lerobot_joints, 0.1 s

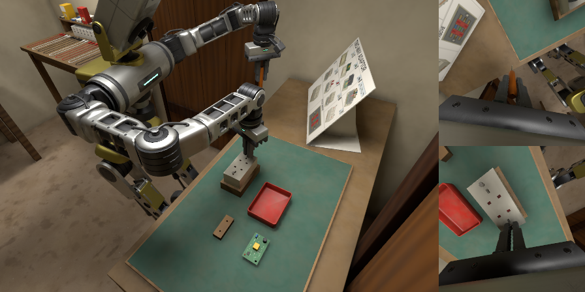R joints 94 15 -93 88 -86 88 -168, 443 -7 102, 0 0 -100, -88 48 0, 6. L joints 108 55 -84 108 106 -106 4, 399 240 236, 0 1 -100, -79 -62 -1, 15. Torso joints 366. Base. Camera 618 -555 668, -33 65 -68, 91 41 -5
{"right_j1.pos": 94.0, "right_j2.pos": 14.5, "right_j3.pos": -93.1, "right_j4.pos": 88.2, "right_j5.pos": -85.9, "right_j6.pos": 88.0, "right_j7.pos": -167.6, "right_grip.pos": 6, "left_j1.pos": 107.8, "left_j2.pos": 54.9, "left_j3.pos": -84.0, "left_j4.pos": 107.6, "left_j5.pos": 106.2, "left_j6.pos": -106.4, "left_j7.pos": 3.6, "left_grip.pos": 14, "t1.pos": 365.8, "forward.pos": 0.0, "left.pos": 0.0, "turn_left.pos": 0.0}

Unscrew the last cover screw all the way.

{"right_j1.pos": 94.0, "right_j2.pos": 14.5, "right_j3.pos": -93.1, "right_j4.pos": 88.2, "right_j5.pos": -85.9, "right_j6.pos": 88.0, "right_j7.pos": -167.6, "right_grip.pos": 15, "left_j1.pos": 107.8, "left_j2.pos": 54.9, "left_j3.pos": -84.0, "left_j4.pos": 107.6, "left_j5.pos": 106.2, "left_j6.pos": -106.4, "left_j7.pos": 3.6, "left_grip.pos": 0, "t1.pos": 365.8, "forward.pos": -0.2, "left.pos": 0.0, "turn_left.pos": 0.0}
